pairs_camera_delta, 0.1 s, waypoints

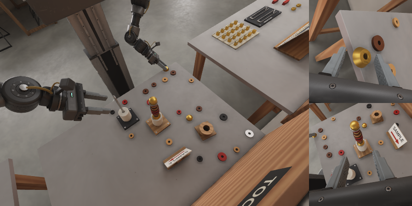R -168 4 497, 73 11 67, 35 78 -52, 47. L 71 -248 1012, 77 57 28, -6 50 -86, 56. Base. Camera 756, -11 -51 -85

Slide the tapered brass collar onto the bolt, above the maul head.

R: position x=+0 y=+0 z=+1 | L: position x=+0 y=+1 z=+0 rotation rx=+0.0 ry=+0.0 rz=+0.1 grip=-40 | base forward=+0 left=+0 turn_left=+0.0
